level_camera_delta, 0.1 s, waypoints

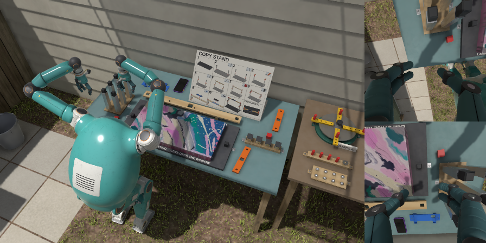R -430 1405 1531, -1 100 -3, -92 0 39, 60, tips 0 -42 146, 12 35 147, -12 35 147. L -691 1374 1492, 1 100 1, 82 0 -57, 48, tips 0 33 145, 12 -32 147, -12 -32 147. Base. Camera 2346, -3 75 66, 100 4 0

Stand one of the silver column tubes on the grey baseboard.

R441497512503501499484t500513498i500489498m500489498 L500499500500499500499t500500500i500499500m500499500 B500500500
